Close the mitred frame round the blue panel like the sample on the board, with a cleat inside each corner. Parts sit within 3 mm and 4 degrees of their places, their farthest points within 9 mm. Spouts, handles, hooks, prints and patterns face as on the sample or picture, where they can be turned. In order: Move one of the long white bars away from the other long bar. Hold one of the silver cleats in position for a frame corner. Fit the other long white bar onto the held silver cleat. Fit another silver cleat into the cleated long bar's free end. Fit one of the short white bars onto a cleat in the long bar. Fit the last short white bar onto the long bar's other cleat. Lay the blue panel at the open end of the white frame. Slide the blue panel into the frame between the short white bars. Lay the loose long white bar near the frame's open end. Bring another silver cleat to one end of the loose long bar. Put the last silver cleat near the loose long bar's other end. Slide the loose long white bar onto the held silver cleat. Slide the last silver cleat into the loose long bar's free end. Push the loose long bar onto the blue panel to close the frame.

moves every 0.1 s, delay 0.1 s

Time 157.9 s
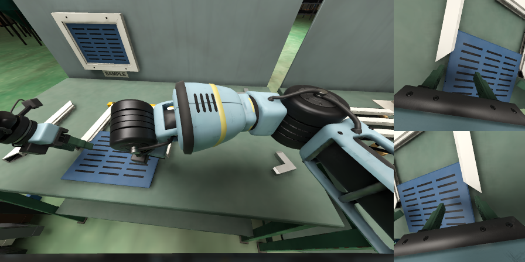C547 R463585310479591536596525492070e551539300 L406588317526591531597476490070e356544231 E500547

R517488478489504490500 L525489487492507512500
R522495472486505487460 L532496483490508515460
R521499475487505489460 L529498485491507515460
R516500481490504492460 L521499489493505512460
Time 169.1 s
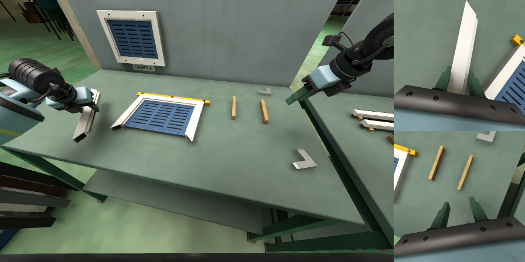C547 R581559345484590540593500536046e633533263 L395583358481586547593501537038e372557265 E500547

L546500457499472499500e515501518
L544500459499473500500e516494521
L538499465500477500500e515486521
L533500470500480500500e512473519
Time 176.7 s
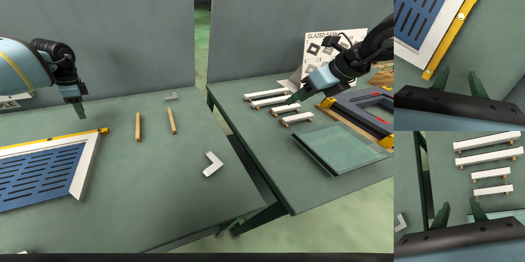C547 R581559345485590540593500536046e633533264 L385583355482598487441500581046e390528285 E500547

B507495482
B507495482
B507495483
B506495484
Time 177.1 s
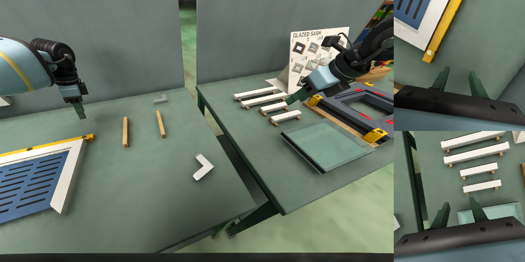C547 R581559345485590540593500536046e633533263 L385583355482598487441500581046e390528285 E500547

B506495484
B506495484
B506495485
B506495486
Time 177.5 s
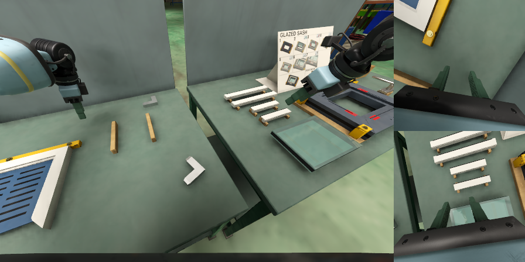C547 R581559345485590540593500536046e633533264 L385583355482598487441500581046e390528285 E500547

B505496487
B505497488
B504497489
B504497490
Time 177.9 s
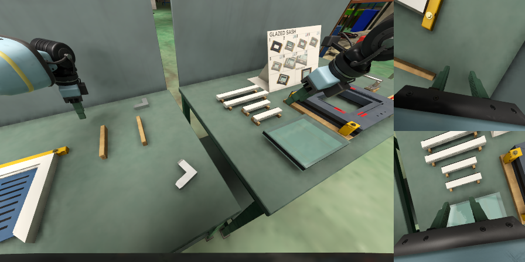C547 R581559345485590540593500536046e633533264 L385583355482598487441500581046e390528285 E500547

B503497491
B503498493
B502498495
B501499496
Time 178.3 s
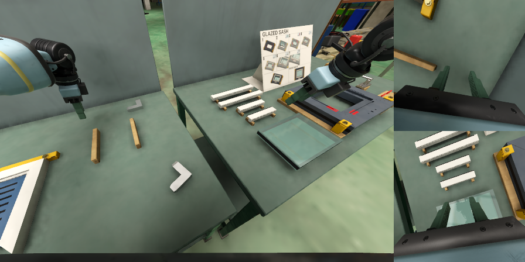C547 R581559345485590540593500536046e633533263 L384583355482598487441500581046e390528285 E500547

hold
B501500499
hold
hold
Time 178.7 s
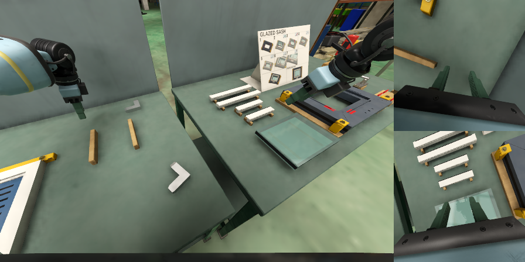C547 R581559345485590540593500536046e633533264 L385583355482598487441500581046e390528285 E500547

hold
hold
hold
hold
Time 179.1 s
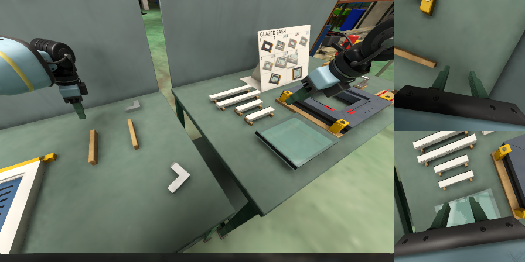C547 R581559345485590540593500536046e633533263 L385583355482598487441500581046e390528285 E500547

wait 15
L512500509503502495500
L526500519507503490500
L540499528510505486500
L550499535513506482500
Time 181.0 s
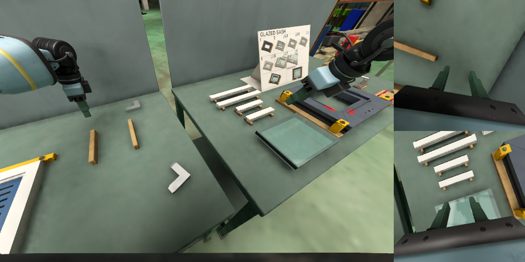C547 R581559345485590540593499536046e633533263 L390583359489599492443500582046e392528286 E500547

L554499539514507479500
L551499537512506480500
L541499530510505483500
L529500521507504488500
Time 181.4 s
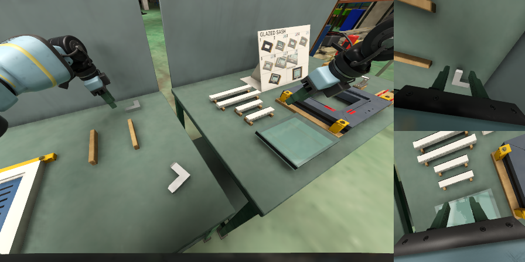C547 R581559345485590540593499536046e633533263 L412583375518598510451500587046e401532292 E500547

L514500511504502494500
L505500504
hold
hold
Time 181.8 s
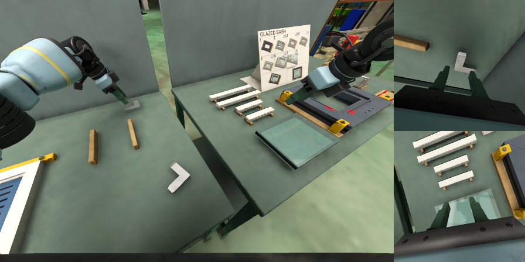C547 R581559345485590540593499536046e633533263 L420583380529594516454500589046e407535295 E500547

L500511500
L500522499
L500527500
L499524500
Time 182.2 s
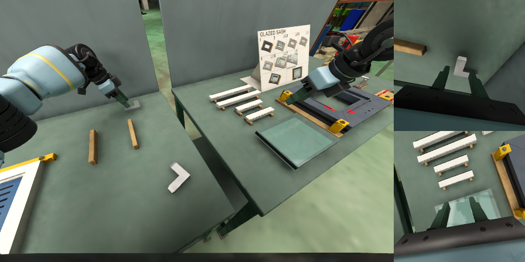C547 R581559345485590540593500536046e633533263 L420589380529594515454500589046e406537294 E500547

L500519500
L500514500
L500507500
hold
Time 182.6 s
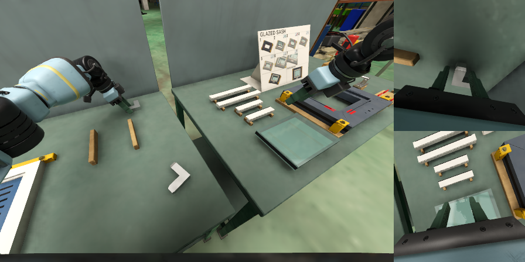C547 R581559345485590540593500536046e633533263 L420597380529594516454500589046e406541294 E500547

hold
L500500500500500500467
hold
hold
hold
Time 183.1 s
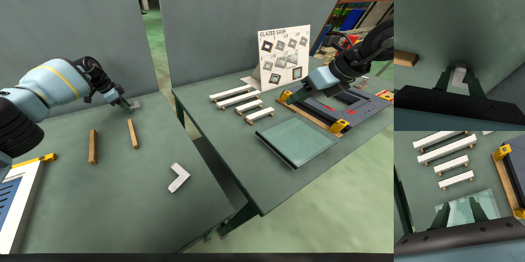C547 R581559345485590540593500536046e633533263 L420597380529594516454500589031e406542294 E500547

hold
hold
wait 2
L500488500
L499476499500501500500
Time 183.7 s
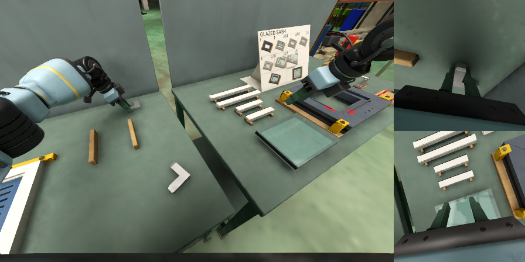C547 R581559345485590540593500536046e633533263 L420597380529594515454500589023e406541294 E500547

L496470495500505500500
L491472489500510499500
L484480482500517499500
L479491475500524500500
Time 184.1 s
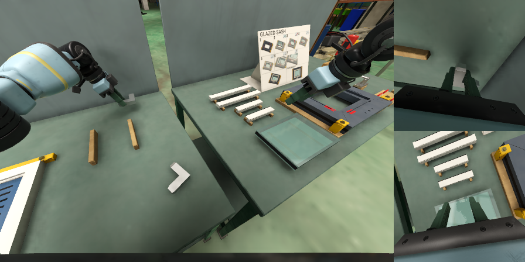C547 R581559345485590540593500536046e633533263 L417585377531594512464500593023e404536293 E500547

L478497472500527500500
L477499471500527500500
L477499471500527500500
L477500472500528500500
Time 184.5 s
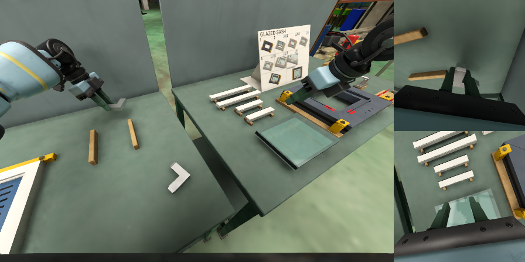C547 R581559345485590540593500536046e633533263 L408584365533594499504500600023e395535289 E500547

L477500472500527499500
L477500472500527500500
L477500472500527500500
L477499472500527500500
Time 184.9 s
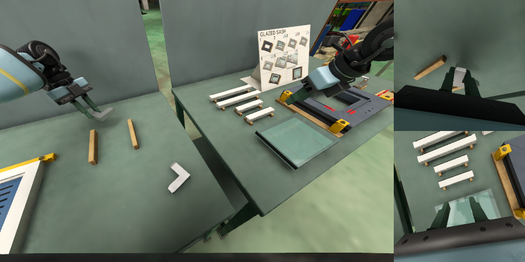C547 R581559345485590540593500536046e633533263 L397584353530594485544500590023e388536284 E500547

L477500472500527500500
L478500472500527500500
L477500471499527500500
L477499471499527500500e483496482
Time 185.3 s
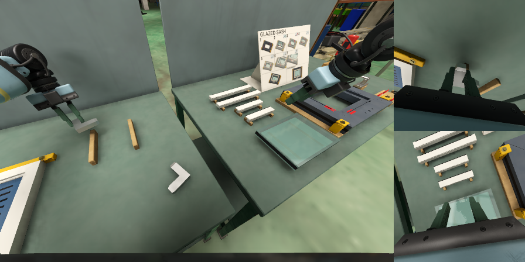C547 R581559345485590540593500536046e633533263 L387584340522594474576501565023e381535278 E500547

L477499472500527500500e483494482
L477499472500527500500
L478499473500527499500
L479502474499525500500
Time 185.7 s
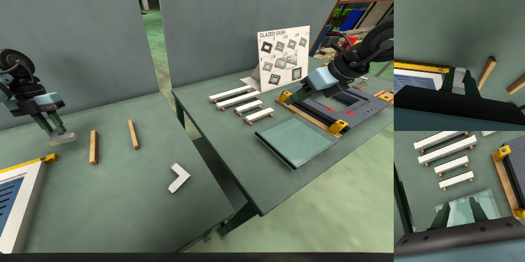C547 R581560345485590540593500536046e633533264 L377584328509594467596501529023e373535270 E500547

L483499479500520500500
L487499484500515500500
L493499491500509500500
hold
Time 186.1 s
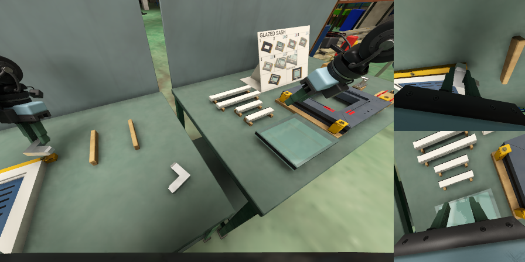C547 R581560345485590540593500536046e633533264 L370584320500594466600501501023e367535262 E500547

hold
hold
L500500500
B498502503
B490506512
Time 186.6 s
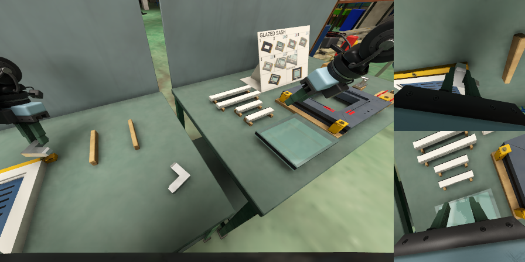C547 R581560345485590540593500536046e633533264 L370584320499594466600501500023e366535260 E500547

B479512524
B468518536
L498499496500500499500 B459523547
B452527555
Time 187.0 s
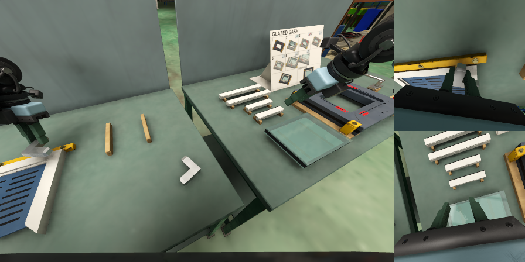C547 R581560345485590540593500536046e633533263 L370584319499594465600501500023e366535260 E500547

B448529561
B445530563
B444531564
B447529561
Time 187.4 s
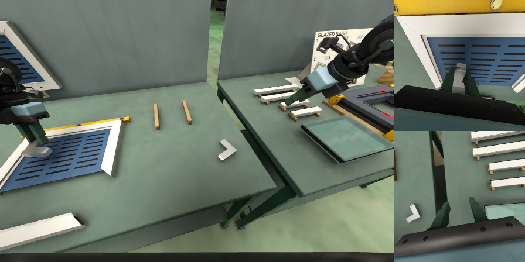C547 R581560345485590540593500536046e633533263 L370585319500594465600500500023e367535261 E500547

B451527557
B458523550
B467519539
B476514528
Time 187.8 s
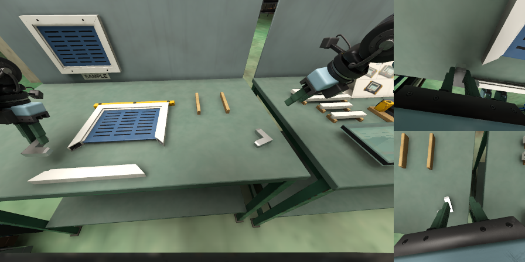C547 R581560345485590540593499536046e634533264 L370585320500594466600500500023e367535261 E500547

B487508516
hold
hold
hold
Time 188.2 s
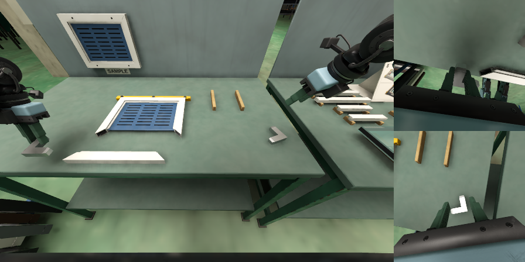C546 R581560345485590540593499536046e634533264 L370584320500594466600500500023e367535261 E500547

hold
hold
hold
hold
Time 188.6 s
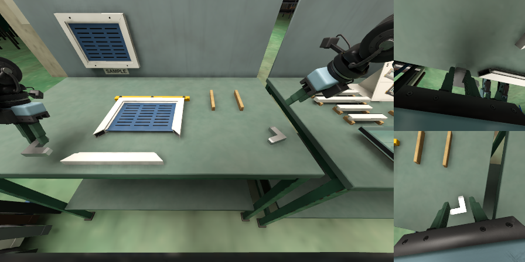C547 R581560345485590540593499536046e633533264 L370584320500594465600500500023e367535261 E500547

R500512500
R500526500
R500538500
R500544500
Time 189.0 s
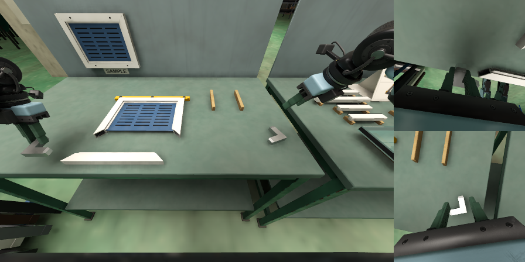C547 R581565345485590540593499536046e634535263 L370584319500594465600500500023e367535261 E500547

R500539499
R499528499500501500500
R499514500
R500505500
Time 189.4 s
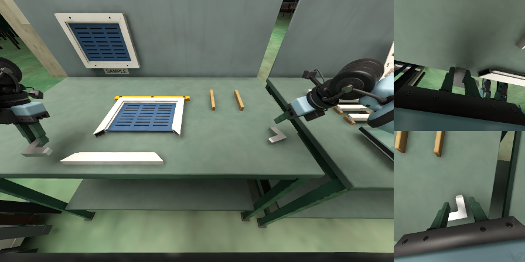C547 R581581345485590540593500536046e635541261 L370584319500594465600500500023e367535261 E500547

hold
hold
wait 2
R500511501
R500522502
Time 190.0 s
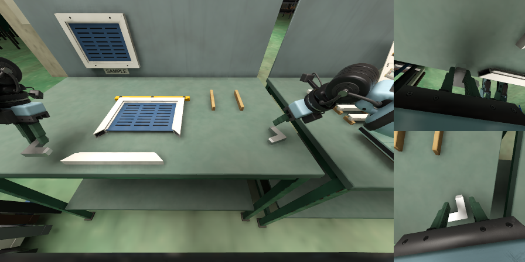C547 R581583345485590540594500535046e635541261 L370584319500594465600500500023e367535261 E500547

R500526501e500504500
R500523500e501504498
R500518500
R500514500
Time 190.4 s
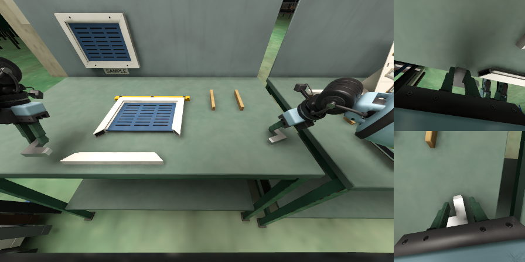C547 R581592346485590540594499535046e635544261 L370584319500594465600500500023e367535261 E500547

R500508500
hold
hold
R500500500500499500466
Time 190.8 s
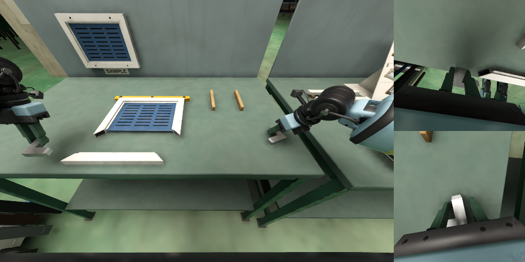C547 R581596346485590540594500535046e635545261 L370585319500594465600500500023e367535261 E500547

R500500500
hold
hold
hold
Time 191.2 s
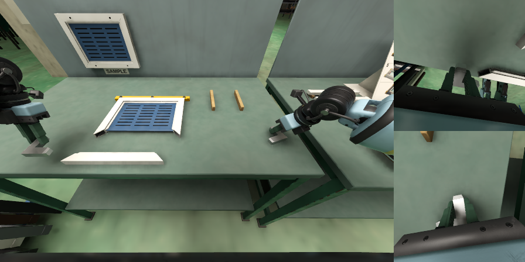C547 R581596346485590540593500536023e635545261 L370585320500594465600500500023e367535261 E500547

hold
R500487500500500500490 L499508503
R498475499500501500500 L499517506499501501500
R489469497500502500500 L499521504
R478471494500502500500 L500520501
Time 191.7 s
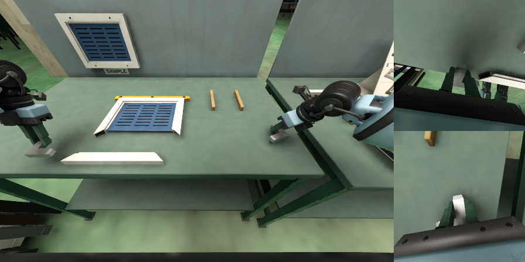C547 R581591346485590540593500536023e635544261 L370588321499594465600501499023e368536263 E500547

R461481490500504500500 L500516500
R447493486500506500500e482495525 L500512500
R440500485500507500500e477496530 L499507500
R440500485500507500500e470498534
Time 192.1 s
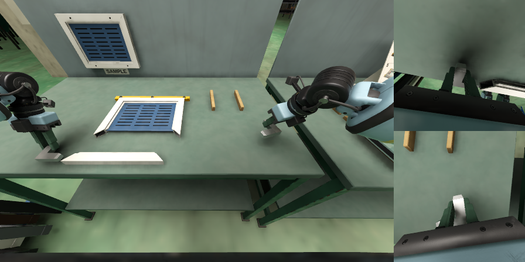C547 R565583342487590541595500530023e630541269 L370595321498593464600501499023e368539263 E500547

R440500485500507500500e465499535 L500499500
R441500484500507500500e459498535
R441500484499507501500e454498534
R440500484499507501500e450499532
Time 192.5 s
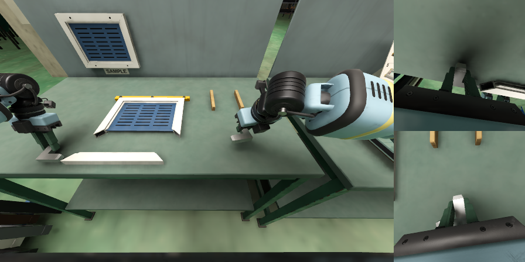C547 R539584335492590543598499519023e615540284 L370596321498594465600501499023e368539263 E500547

R440500485500507500500e446499529
R441500485501507500500e442498525
R441500484500507500500e441498520
R444500485500507501500e440499515
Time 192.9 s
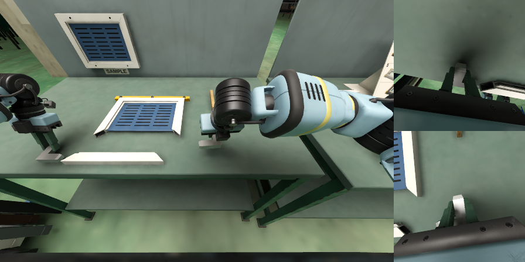C547 R513584328496590543600500509023e591540296 L370596321498593465600501499023e368539263 E500547

R454505488500505501500
R468513491500503500500
R483518495
R494522498
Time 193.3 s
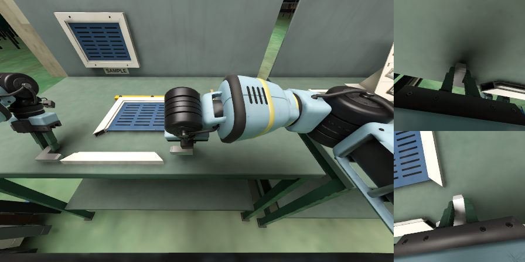C547 R493586322500590543600500501023e570540301 L370595321499593465600501499023e368539263 E500547

R500519500500500501500
R501514500
R500507500
hold
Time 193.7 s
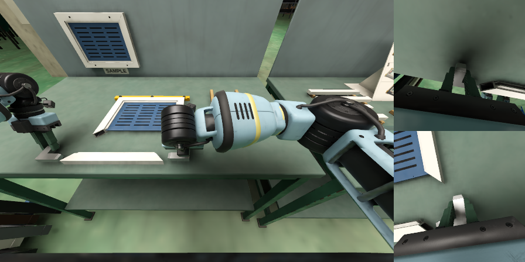C547 R491594322499590543600501500023e569545301 L370595321498593465600501499023e368539263 E500547

R500500500
hold
R500500500 L501500500
R496502500 L505502499
R491503500501500500500 L509503499500500499500
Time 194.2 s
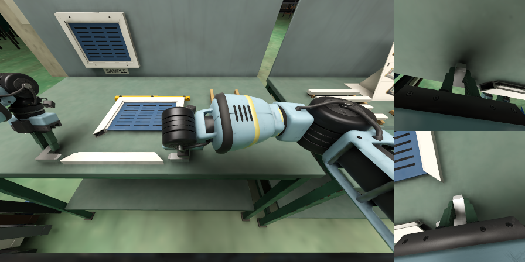C547 R491595322499590543600501500023e569545301 L370596321498593465600501499023e368539263 E500547

R490502500 L509503499
R491501500 L508501500
R492500500 L509500500
R491499500 L510499500
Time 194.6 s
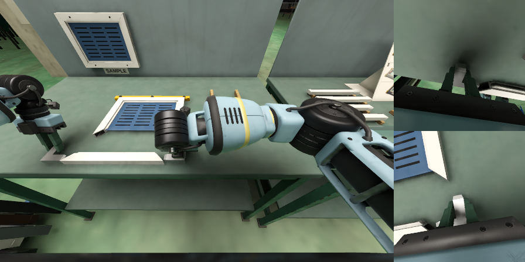C547 R487596322500590543600500500023e565546301 L374597321499594465600500499023e368539263 E500547

R488499499 L512499500
R485500499500501501500 L514499500500499500500
R484500499500501502500 L516500500
R484499500 L516500500
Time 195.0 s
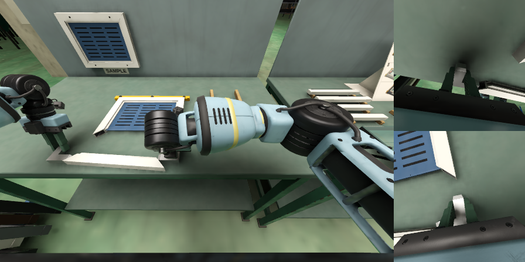C547 R481596322499590543600501499023e560546300 L379597321499594465600501499023e368539263 E500547

R485500500500501502500 L516500500500499499500
R485500499 L516500500500498499500e502497503
R485500499 L515500500
R486500499501500501500 L514499500500499500500
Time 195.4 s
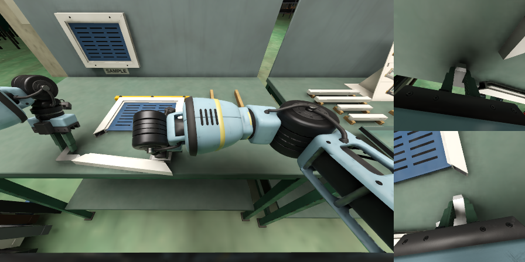C547 R474596322498590543600503498023e552547300 L387597321500594465600500501023e369539265 E500547

R487500499 L514500500
R487499500500500501500 L514500500500499500500
R489499500 L511499501
R491498499 L509499501
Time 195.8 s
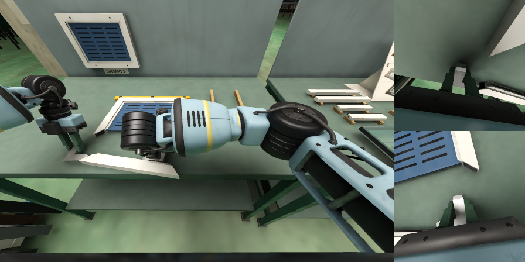C547 R469596322497590544600504498023e548547299 L392597321501594465600500502023e370539266 E500547

hold
R499499500 L502499500
hold
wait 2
R508500504500500499500 L506500505
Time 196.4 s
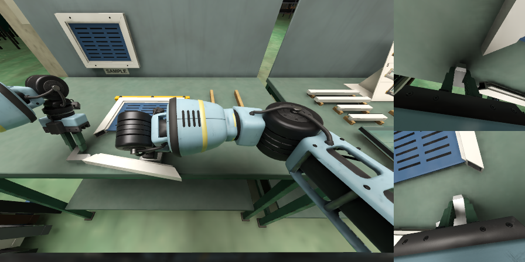C547 R467596322497590544600504498023e546547299 L394597321501594465600500502023e370539266 E500547

R515500509 L512500510500501500500
R519500513500499499500 L515500513
R520500513500499499500 L516500513500501500500
R520500513500499498500 L515500512500501500500
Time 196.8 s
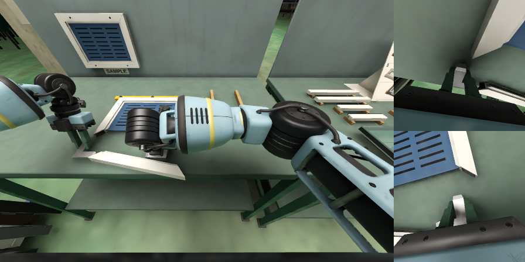C547 R472596325498590544600503499023e551547300 L398597325500594465600500501023e373540270 E500547

R518500512 L512500511500501501500
R513500510500500499500 L508500509
R507500508 L504500507500500500500
R503499507 L501500506
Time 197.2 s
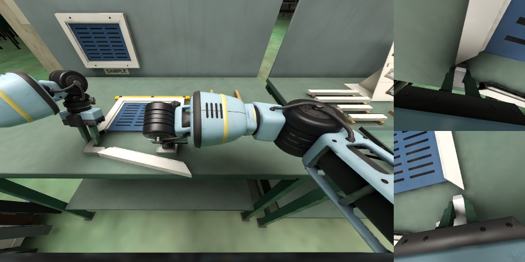C547 R480596330499590544600501500023e557547300 L403597329499594465600501499023e378540276 E500547

R501499506 L500500506
R500500504 L500500504
hold
hold
